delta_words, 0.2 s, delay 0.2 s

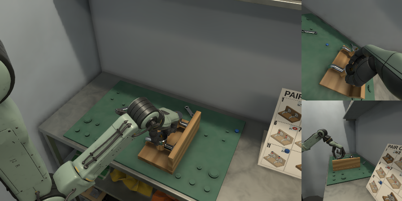R 16 722 615, 0 100 0, 56 0 83, 41, tips 19 25 148, 31 86 150, 8 85 150, -13 51 68. Base. Camera 841, -2 66 75, 100 3 0

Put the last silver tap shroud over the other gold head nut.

R down 3 tipaway 0 open 2t500499500i500501500m500501500r500499500 B500500500
